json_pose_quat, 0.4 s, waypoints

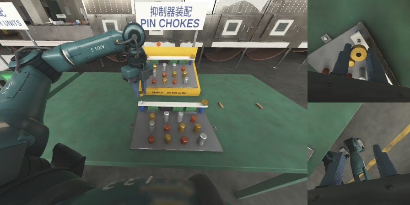R 341 -331 1053, 0 0 -100, -30 -96 0, 50. L 421 226 967, 1 0 -100, 91 -41 1, 27. Base. Head 23 40. Camera 108 33 1218, 71 30 -64, 39 -92 0
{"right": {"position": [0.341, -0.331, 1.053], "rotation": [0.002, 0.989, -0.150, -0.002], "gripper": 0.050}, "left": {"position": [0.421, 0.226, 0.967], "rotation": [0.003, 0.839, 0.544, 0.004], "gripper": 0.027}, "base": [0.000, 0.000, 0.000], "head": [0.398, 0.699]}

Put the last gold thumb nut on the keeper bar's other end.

{"right": {"position": [0.341, -0.330, 1.053], "rotation": [0.003, 0.989, -0.149, -0.002]}, "left": {"position": [0.421, 0.226, 0.956], "gripper": 0.000}}
